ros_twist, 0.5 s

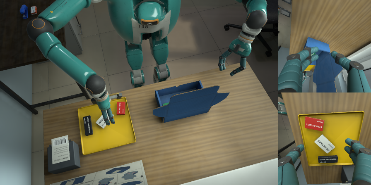R 493 -302 881, 0 1 -100, 100 2 0, 109, tips 0 -64 145, 12 62 147, -12 62 147. L 465 275 956, 33 -36 -87, 87 47 13, 33, tips 0 26 146, 12 -24 147, -12 -24 147. Base. Camera 924 -196 1774, -48 5 -88, 22 97 -6

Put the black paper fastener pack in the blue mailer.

right_twist: {linear: {x: 0.020, y: -0.227, z: -0.032}, angular: {x: 0.00, y: 0.00, z: 0.00}}
right_gripper: {position: 0.109}
right_thumb: {thumb_x: 0.000, thumb_y: 0.000, thumb_z: 0.000}
right_index: {index_x: 0.000, index_y: 0.000, index_z: 0.000}
right_middle: {middle_x: 0.000, middle_y: 0.000, middle_z: 0.000}
left_twist: {linear: {x: 0.000, y: 0.000, z: 0.000}, angular: {x: 0.00, y: 0.00, z: 0.00}}
left_gripper: {position: 0.033}
left_thumb: {thumb_x: 0.000, thumb_y: 0.000, thumb_z: 0.000}
left_index: {index_x: 0.000, index_y: 0.000, index_z: 0.000}
left_middle: {middle_x: 0.000, middle_y: 0.000, middle_z: 0.000}
cmd_vel: {linear: {x: 0.000, y: 0.000}, angular: {z: 0.000}}
